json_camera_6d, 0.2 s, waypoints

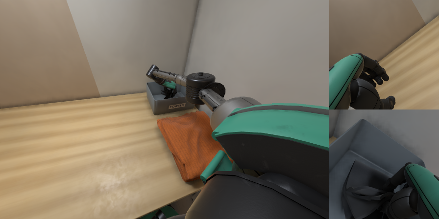R 39 -111 787, 5 69 72, 97 -22 14, 5, tips 9 33 125, 21 50 126, 7 56 127, -13 52 122, -28 49 110. L -556 143 195, -20 49 85, 26 86 -43, 31, tips 15 -24 124, 21 -69 125, 4 -69 125, -13 -70 122, -28 -72 109. Base. Head -43 35. Camera 506, 8 -76 -65
{"right": {"position": [0.039, -0.111, 0.787], "rotation": [-0.253, -0.691, 0.677, 0.966, -0.217, 0.140], "gripper": 0.005, "thumb": [0.009, 0.033, 0.125], "index": [0.021, 0.050, 0.126], "middle": [0.007, 0.056, 0.127], "ring": [-0.013, 0.052, 0.122], "little": [-0.028, 0.049, 0.110]}, "left": {"position": [-0.556, 0.143, 0.195], "rotation": [0.946, -0.132, 0.297, 0.257, 0.864, -0.433], "gripper": 0.031, "thumb": [0.015, -0.024, 0.124], "index": [0.021, -0.069, 0.125], "middle": [0.004, -0.069, 0.125], "ring": [-0.013, -0.070, 0.122], "little": [-0.028, -0.072, 0.109]}, "base": [0.000, 0.000, 0.000], "head": [-0.751, 0.619]}

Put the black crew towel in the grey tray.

{"right": {"position": [0.030, -0.102, 0.791], "rotation": [-0.262, -0.686, 0.679, 0.964, -0.216, 0.154], "gripper": 0.000, "thumb": [0.022, 0.081, 0.099], "index": [0.018, 0.025, 0.112], "middle": [0.005, 0.041, 0.119], "ring": [-0.011, 0.046, 0.119], "little": [-0.027, 0.050, 0.109]}, "left": {"position": [-0.556, 0.143, 0.195], "rotation": [0.946, -0.133, 0.297, 0.257, 0.864, -0.433], "gripper": 0.031, "thumb": [0.015, -0.024, 0.124], "index": [0.021, -0.069, 0.125], "middle": [0.004, -0.069, 0.125], "ring": [-0.013, -0.070, 0.122], "little": [-0.028, -0.072, 0.109]}, "base": [0.000, 0.000, 0.000], "head": [-0.751, 0.619]}
